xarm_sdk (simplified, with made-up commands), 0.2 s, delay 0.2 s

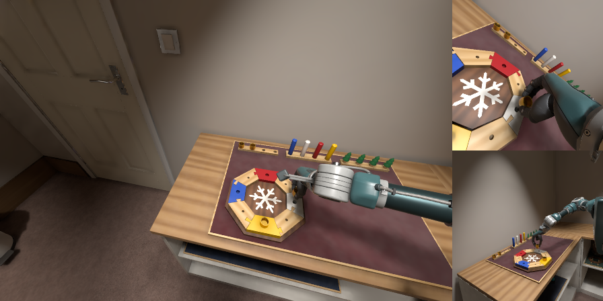R 479 -222 93, 0 1 -100, 99 -17 -1, 19, tips 16 29 124, 24 63 125, 6 64 126, -10 43 56, -22 42 51. Base. Camera 134 0 610, 72 4 -70, 5 -100 0
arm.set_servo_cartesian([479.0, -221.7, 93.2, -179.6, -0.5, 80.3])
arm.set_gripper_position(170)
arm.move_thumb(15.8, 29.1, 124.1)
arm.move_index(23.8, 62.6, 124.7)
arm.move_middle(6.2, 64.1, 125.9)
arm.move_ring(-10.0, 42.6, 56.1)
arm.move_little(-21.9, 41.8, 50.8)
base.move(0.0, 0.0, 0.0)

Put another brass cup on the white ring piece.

arm.set_servo_cartesian([467.5, -222.5, 79.3, -179.3, -0.5, 80.3])
arm.set_gripper_position(38)
arm.move_thumb(17.5, 51.1, 116.7)
arm.move_index(22.2, 53.8, 122.2)
arm.move_middle(5.7, 50.6, 120.4)
arm.move_ring(-10.3, 42.1, 56.2)
arm.move_little(-21.4, 41.5, 51.1)
